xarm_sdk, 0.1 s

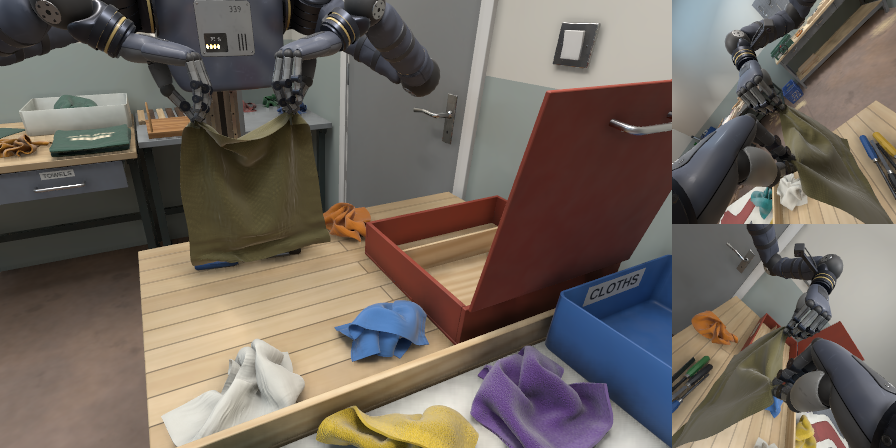R 449 -122 1152, 15 26 -95, 1 96 26, 0, tips 15 41 124, 22 51 126, 4 48 126, -12 47 122, -28 49 109. L 449 38 1152, 15 -26 -95, -2 96 -26, 0, tips 13 -41 125, 21 -51 126, 7 -51 126, -13 -47 122, -28 -49 110. Base. Camera 1165 -195 1304, -81 37 -46, 41 91 1
right.set_servo_cartesian([449.5, -122.5, 1152.5, 164.6, 7.9, 177.2])
right.set_gripper_position(0)
right.move_thumb(15.1, 40.8, 124.4)
right.move_index(21.6, 51.4, 126.0)
right.move_middle(3.9, 48.0, 125.8)
right.move_ring(-12.4, 46.9, 121.6)
right.move_little(-27.6, 48.9, 109.5)
left.set_servo_cartesian([448.6, 38.4, 1152.5, -164.5, 7.9, -176.4])
left.set_gripper_position(0)
left.move_thumb(12.7, -41.2, 124.6)
left.move_index(21.0, -50.9, 125.8)
left.move_middle(7.0, -50.7, 126.0)
left.move_ring(-12.7, -46.8, 121.7)
left.move_little(-28.1, -49.1, 109.6)
base.move(0.0, 0.0, 0.0)

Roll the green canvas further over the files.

right.set_servo_cartesian([449.4, -122.4, 1152.3, 164.6, 7.8, 177.2])
right.move_thumb(20.3, 77.2, 104.1)
right.move_index(18.7, 29.8, 115.8)
right.move_middle(5.0, 37.0, 119.7)
right.move_ring(-12.4, 46.8, 121.7)
right.move_little(-27.7, 48.8, 109.5)
left.set_servo_cartesian([448.6, 38.3, 1152.3, -164.5, 7.9, -176.4])
left.set_gripper_position(3)
left.move_thumb(19.5, -78.9, 103.8)
left.move_index(18.9, -27.5, 114.3)
left.move_middle(5.1, -38.9, 119.1)
left.move_little(-27.9, -50.0, 109.5)
base.move(0.1, 0.0, 0.0)
